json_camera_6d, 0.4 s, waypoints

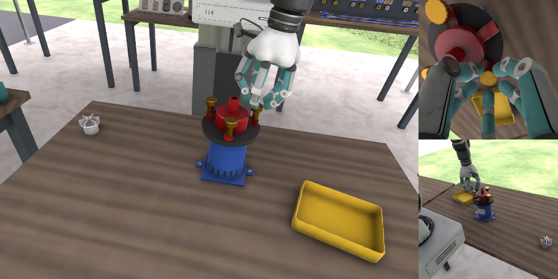R 110 -91 574, -18 79 58, 97 22 -1, 31, tips 0 -24 147, 23 -8 147, 14 19 147, -13 19 146, -22 -7 147. Base. Camera 475, 7 -79 -60
{"arm": {"position": [0.110, -0.091, 0.574], "rotation": [0.140, -0.566, 0.812, 0.974, 0.224, -0.012], "gripper": 0.031, "thumb": [0.000, -0.024, 0.147], "index": [0.023, -0.008, 0.147], "middle": [0.014, 0.019, 0.147], "ring": [-0.013, 0.019, 0.146], "little": [-0.022, -0.007, 0.147]}, "base": [0.000, 0.000, 0.000]}

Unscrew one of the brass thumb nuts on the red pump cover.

{"arm": {"position": [0.110, -0.090, 0.574], "rotation": [0.825, -0.204, 0.527, 0.537, 0.574, -0.618], "gripper": 0.031, "thumb": [0.000, -0.024, 0.147], "index": [0.022, -0.008, 0.147], "middle": [0.014, 0.019, 0.147], "ring": [-0.014, 0.019, 0.147], "little": [-0.023, -0.008, 0.147]}, "base": [0.000, 0.000, 0.000]}
